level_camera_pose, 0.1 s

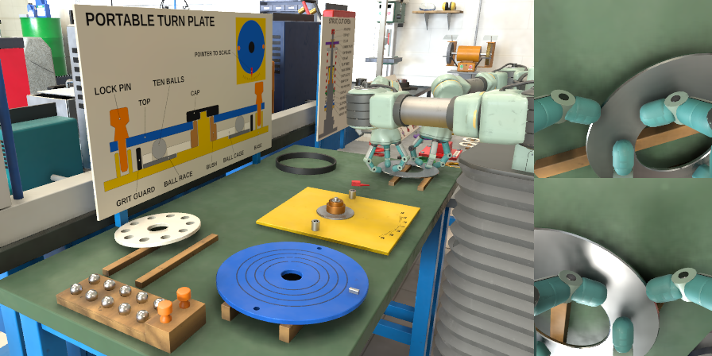R 493 411 1366, -16 99 -5, 71 8 -70, 33, tips 0 -23 132, 25 14 132, -19 11 132. L 366 409 1333, 16 99 5, 24 -9 97, 35, tips 0 24 133, 25 -14 133, -21 -12 133. Base. Camera 424, 0 31 95, 100 -1 0
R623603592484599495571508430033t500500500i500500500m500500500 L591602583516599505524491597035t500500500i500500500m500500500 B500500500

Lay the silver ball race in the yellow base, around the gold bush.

R623603592483598494571508430015t500502499i493496498m502498499 L592603583517598505524491597020t500501500i493503500m500500501
